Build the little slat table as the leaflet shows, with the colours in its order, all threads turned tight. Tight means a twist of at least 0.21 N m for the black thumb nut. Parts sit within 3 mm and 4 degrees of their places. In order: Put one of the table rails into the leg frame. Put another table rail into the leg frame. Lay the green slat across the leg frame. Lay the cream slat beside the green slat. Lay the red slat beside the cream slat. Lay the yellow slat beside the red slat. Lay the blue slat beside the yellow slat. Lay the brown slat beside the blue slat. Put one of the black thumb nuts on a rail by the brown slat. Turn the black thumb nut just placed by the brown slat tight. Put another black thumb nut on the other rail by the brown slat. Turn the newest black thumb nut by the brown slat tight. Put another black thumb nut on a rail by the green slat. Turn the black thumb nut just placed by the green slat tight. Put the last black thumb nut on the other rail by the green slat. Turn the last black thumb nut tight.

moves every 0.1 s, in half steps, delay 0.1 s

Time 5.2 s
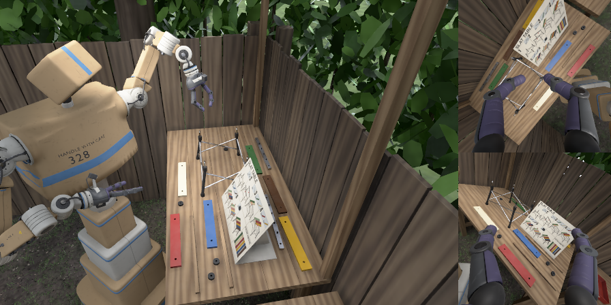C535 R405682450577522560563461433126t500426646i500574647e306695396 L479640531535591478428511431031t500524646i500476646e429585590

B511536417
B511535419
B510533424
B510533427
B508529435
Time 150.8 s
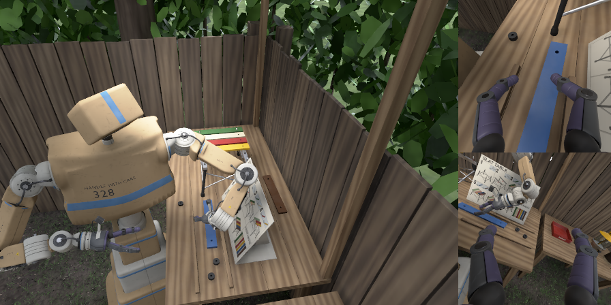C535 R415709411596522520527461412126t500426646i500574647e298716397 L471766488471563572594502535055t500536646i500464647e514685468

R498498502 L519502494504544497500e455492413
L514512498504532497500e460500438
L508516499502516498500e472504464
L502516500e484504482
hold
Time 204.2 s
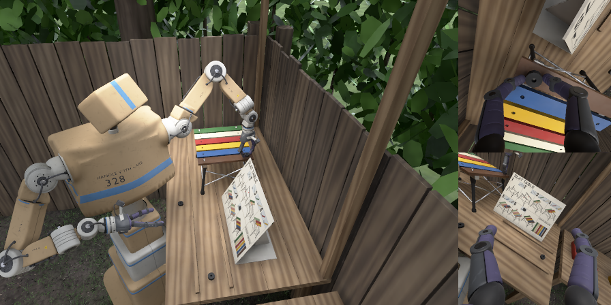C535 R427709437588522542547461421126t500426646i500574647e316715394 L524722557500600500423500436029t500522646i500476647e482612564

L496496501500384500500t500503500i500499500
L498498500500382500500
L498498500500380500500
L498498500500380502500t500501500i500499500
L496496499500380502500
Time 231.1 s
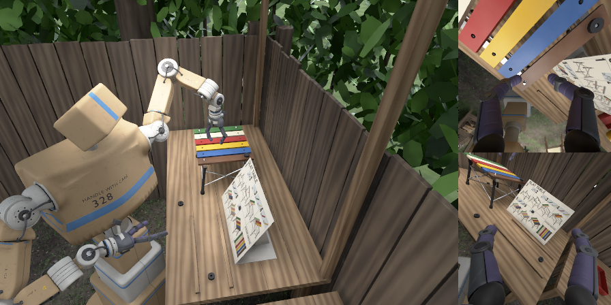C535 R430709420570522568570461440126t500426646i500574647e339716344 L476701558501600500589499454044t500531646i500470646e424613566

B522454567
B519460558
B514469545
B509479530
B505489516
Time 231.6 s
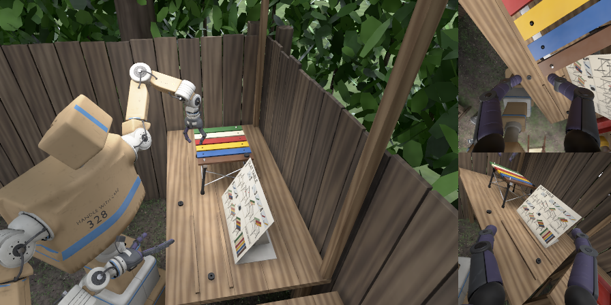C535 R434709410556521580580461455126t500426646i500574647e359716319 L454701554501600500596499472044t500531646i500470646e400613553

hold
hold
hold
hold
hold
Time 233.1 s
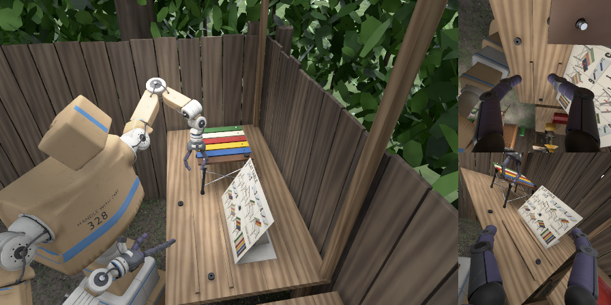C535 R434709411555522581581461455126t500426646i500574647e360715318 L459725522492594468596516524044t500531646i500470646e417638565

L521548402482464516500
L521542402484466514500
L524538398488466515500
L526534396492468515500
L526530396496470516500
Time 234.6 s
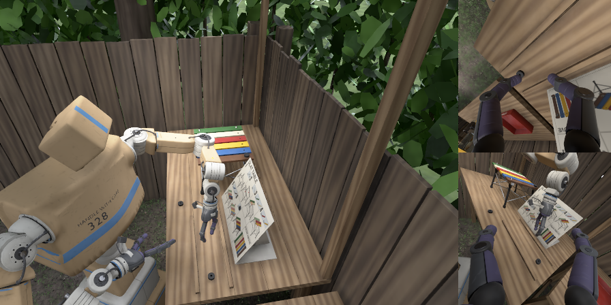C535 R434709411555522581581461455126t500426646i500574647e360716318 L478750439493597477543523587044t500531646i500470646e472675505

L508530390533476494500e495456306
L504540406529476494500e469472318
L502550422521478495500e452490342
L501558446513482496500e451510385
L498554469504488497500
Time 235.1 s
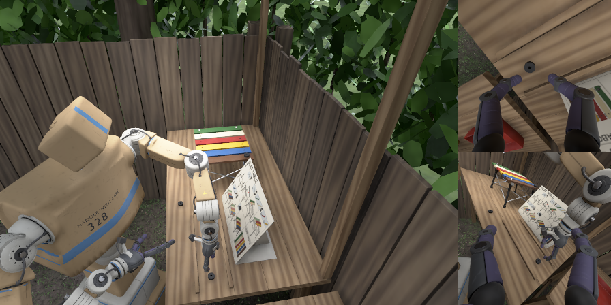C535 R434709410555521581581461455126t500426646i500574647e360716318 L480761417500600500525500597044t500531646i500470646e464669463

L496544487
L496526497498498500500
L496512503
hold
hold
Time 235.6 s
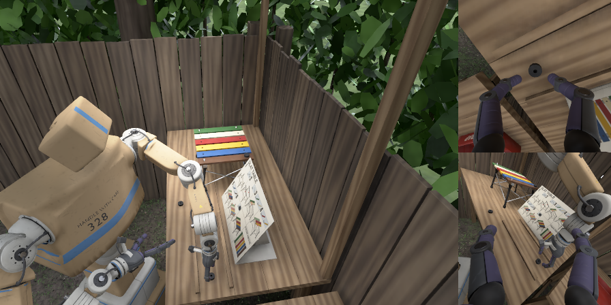C535 R434709410555521581581461455126t500426646i500574647e360716318 L480768415500600500523500597044t500531646i500470646e461674459

hold
L498498502
hold
L497506504
L497520506
L497530506
L497534504
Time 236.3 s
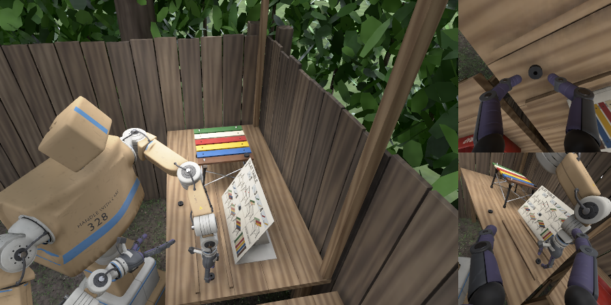C535 R434709410555522581581461455126t500426646i500574647e360716318 L480772415500600500523500597044t500531646i500470646e460676458

L498528502
L497520504
L499512504
hold
hold
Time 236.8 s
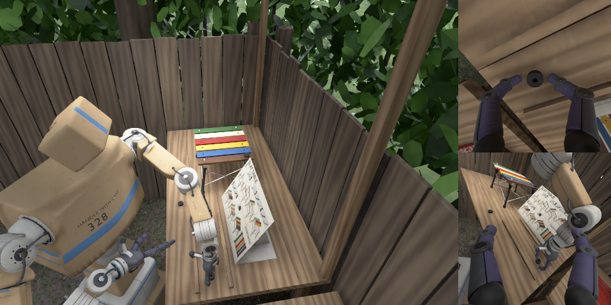C535 R434709410555522581581461455126t500426646i500574647e360716318 L480777415500600500523500597044t500531646i500470646e458680457

L497496504
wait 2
Lt500495500i500505500
hold
Lt500496500i500505500
Lt500496500i500505500
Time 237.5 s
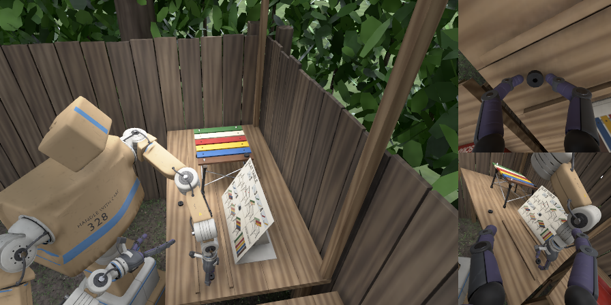C535 R434709410555521581581461455126t500426646i500574647e360716318 L480777415500600500523500597035t500526646i500474646e458680457

Lt500496500i500505500
Lt500496500i500505500
Lt500496500i500505500
Lt500501500i500501500
Lt500496499i500506498
Lt500492497i500512495
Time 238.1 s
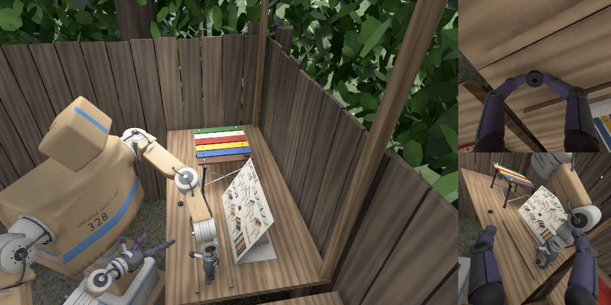C535 R434709410555521581581461455126t500426646i500574647e360716318 L480777415500600500523500597027t500523646i500479647e458680457

Lt500489496i500516494
Li500515495
Lt500489497
Lt500490497
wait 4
L499496506
hold
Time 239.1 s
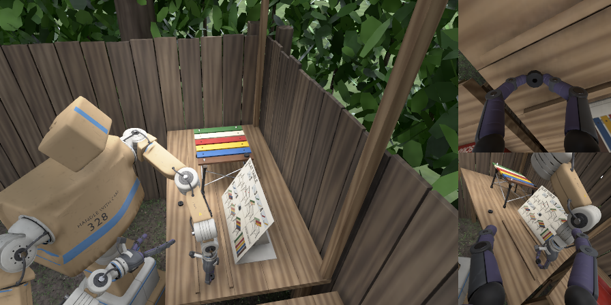C535 R434709410555521581581461455126t500426646i500574647e360716318 L480777415500600500523500597024t500521646i500480646e458680457

L497498506
L497498504
hold
L497496504
L497486504
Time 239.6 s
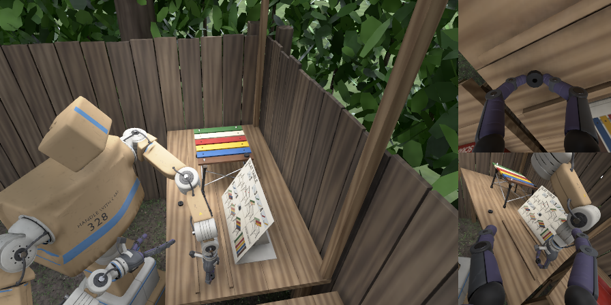C535 R434709410555521581581461455126t500426646i500574647e360716318 L480777415500600500523500597024t500521646i500480646e458680457

L497474508500498502500
L495458520499494508500
L491448537496488514500
L490452563491482521500
L490464591486474526500
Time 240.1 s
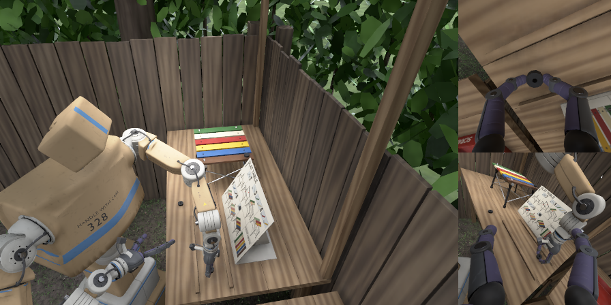C535 R434709410555521581581461455126t500426646i500574647e360716318 L479768422492600497515504599024t500521646i500480646e467674470

L492480606484468528500
L495492612482464528500e521510650
L499496613483462524500e503510648
L502494609484462518500e490506640
L502490609486462514500e476506634
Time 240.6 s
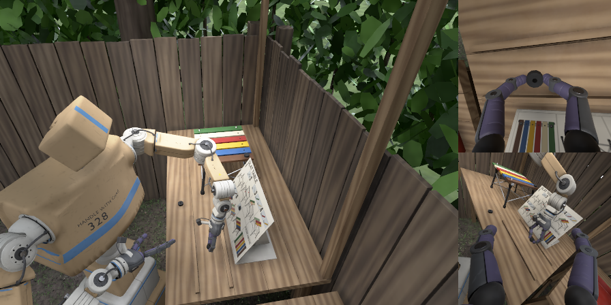C535 R434709410555522581581461455126t500426646i500574647e360716318 L478765449476594477481519596024t500521646i500480646e471676508

L504484607489464511500e465496625
L504474603491466507500e459488614
L505464600492466503500
L504456595494466501500
L504452595496466501500
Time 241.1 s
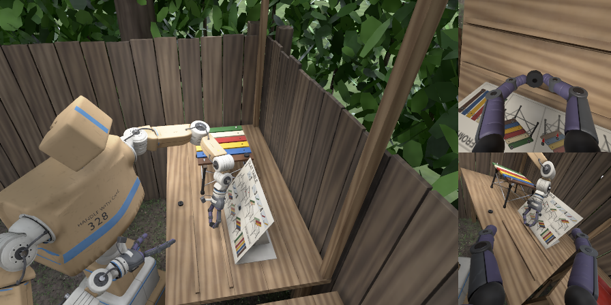C535 R434709411555522581581461455126t500426646i500574647e360716318 L480758475481590461451525583024t500521646i500480646e460673539

L500448591498470500500
L498444591500470500500
L493444586502472500500
L491442586504474499500
L486442587506476499500
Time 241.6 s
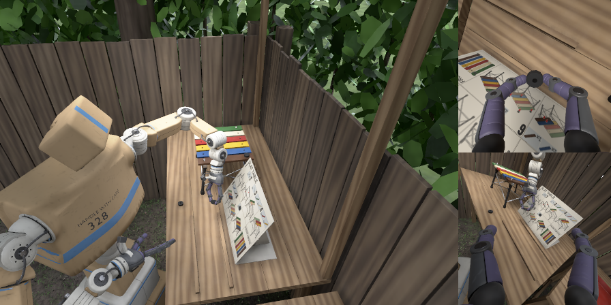C535 R434709411555522581581461455126t500426646i500574647e360716318 L481744499493590458431526567024t500521646i500480646e442665558

L483442586510476501500
L481444584512476502500
L479446582514478502500
L481458564514484502500
L486470543510490503500
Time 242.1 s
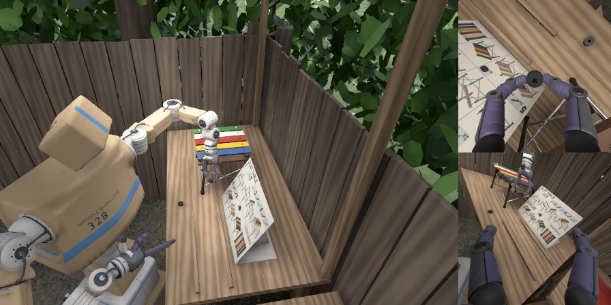C535 R434709411555522581581461455126t500426646i500574647e360716318 L477732519500594465419521555024t500521646i500480646e430661565

Re502498500 L490478531508492503500e492486503
Re502498500 L490480527508492501500e490476503
L488480529510492501500e488472502
L488474533510492501500e488466500
L484464544512490502500e482458502
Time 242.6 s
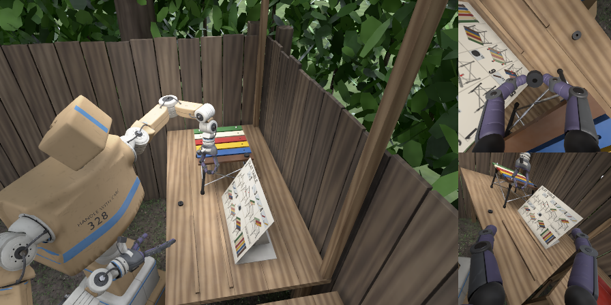C535 R434709411555522581581461455126t500426646i500574647e360715318 L475726529501596473414515549024t500521646i500480646e425655566

L481458552516488502500e480450499
L481458554516488502500e478448497
L479460552518488502500e481442491
L481460550520488503500e483438488
L482464546520488503500e488438482
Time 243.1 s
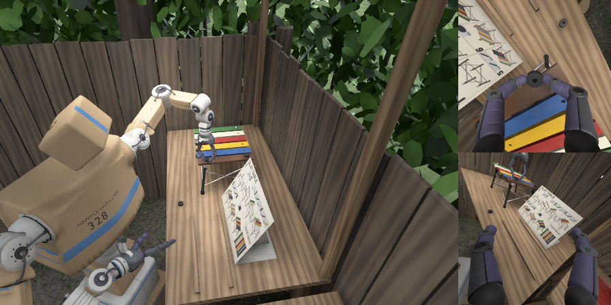C535 R434709411555522581581461455126t500426646i500574647e360716318 L471716543501599488409506541024t500521646i500480646e419640565

L484474544520488503500e492446481
L485488538518490502500e496458483
L489502521e501476490
L495508507504498501500e503490494
hold
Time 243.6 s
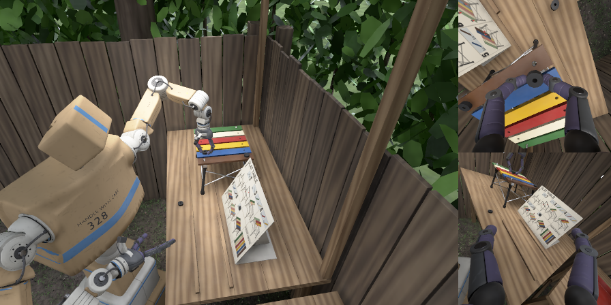C535 R434709411555522581581461455126t500426646i500574647e360716318 L468715551500600500407500536024t500521646i500480646e418631562

hold
L496496497
hold
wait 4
L497496496
hold
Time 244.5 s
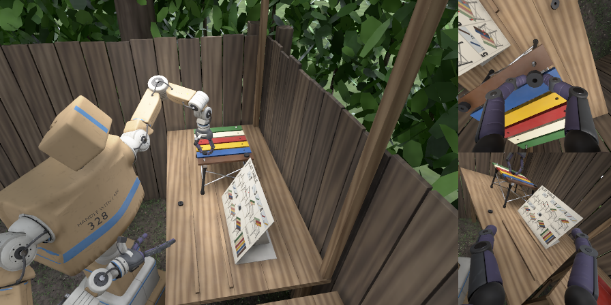C535 R434709411555522581581461455126t500426646i500574647e360716318 L468715551500600500407500536024t500521646i500480646e418631562

hold
L496498497
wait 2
L496498497
L497500494e503494496
L495502491e503490494
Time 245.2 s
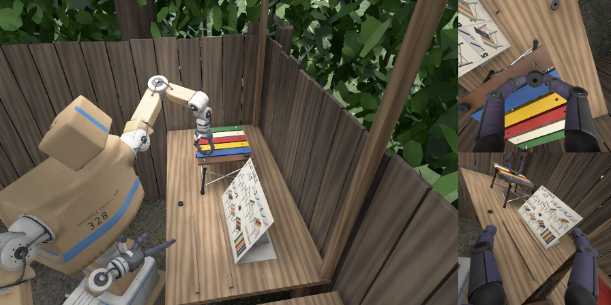C535 R434709411555522581581461455126t500426646i500574647e360716318 L468715550500600500407500536024t500521646i500480646e418630562

L495504491e503490494
L495504489e503490496
L493504491e503490494
L495502491e503490494
L495504491e503492494
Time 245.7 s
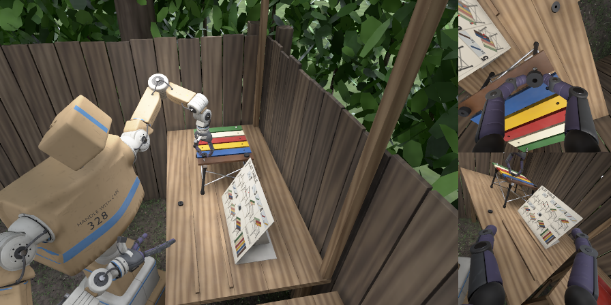C535 R434709411555522581581461455126t500426646i500574647e360716318 L467717548500600500407500536024t500521646i500480646e418628560

L495504493e504496497
L497506496
L499506496
L498508498
L496508497
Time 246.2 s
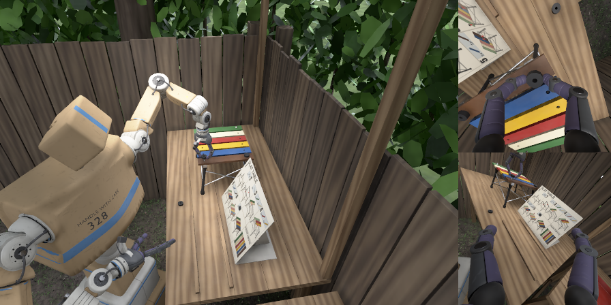C535 R434709411555522581581461455126t500426646i500574647e360716318 L467719547500600500407500536024t500521646i500480646e419628560

L496506499
L496506499
L498506500
L498504498
hold
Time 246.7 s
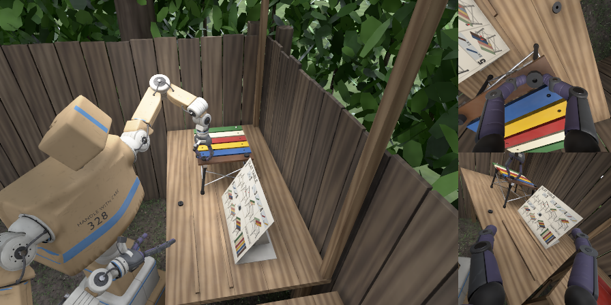C535 R434709411555522581581461455126t500426646i500574647e360716318 L467722547500600500407500536024t500521646i500480646e420629561

hold
L496498497500546500500t500488496i500516495
L496498497500592500500i500517494
L496498499500614500500t500487495
L496498499500616500500
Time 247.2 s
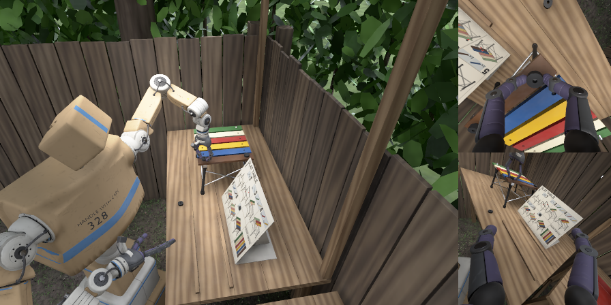C535 R434709411555522581581461455126t500426646i500574647e360715318 L467722547500600500428500569024t500521646i500481646e420628560

L496498497500616500500
L498498498500616500500
L498498498500616500500
L498498498500616500500e506480487
L498498498500616500500
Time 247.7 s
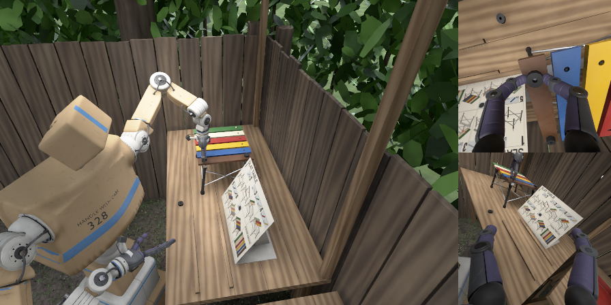C535 R434709411555522581581461455126t500426646i500574647e360715318 L467722548500600500523500597024t500521645i500481646e421624557

L498498498500616500500
L498498498500616500500
L498498498500616500500
L499498496498614500500
L499498496498614500500
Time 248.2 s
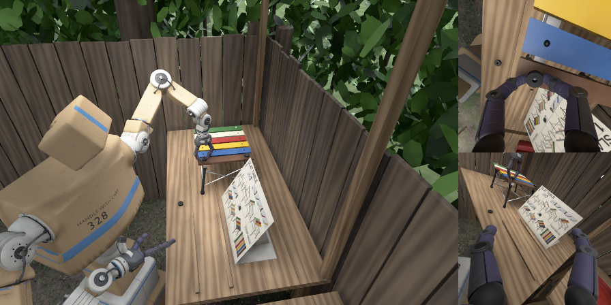C535 R434709411555522581581461455126t500426646i500574647e360715318 L467722548499600500595500531023t500521645i500481646e422620554

L499498496500614498500
L499498496500614498500
L497498496500616500500e511482481
L497498496500616500500
L497498496500616500500
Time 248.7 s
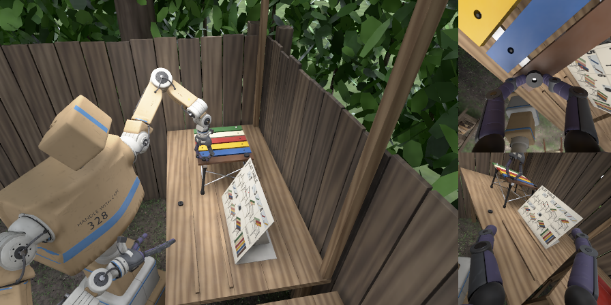C535 R434709411555522581581461455126t500426646i500574647e360715318 L467722548500600501576501435024t500520645i500480646e424616550

L497498496498616500500
L496498497498614500500
L496498497500614500500
L496498497500616500500t500489496i500519493
L496498497500606500500
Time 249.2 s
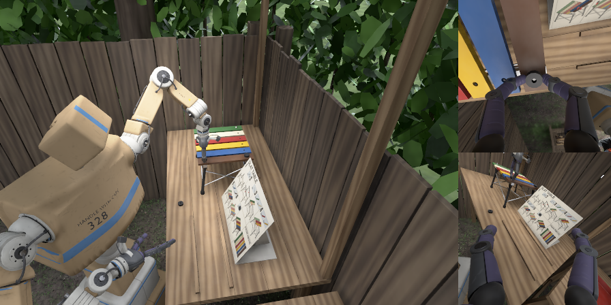C535 R434709411555522581581461455126t500426646i500574647e360715318 L467722547500600500484500401024t500519645i500479646e426613546

L496498497500570500500
L496498497500528500500
hold
hold
Lt500492497i500514495
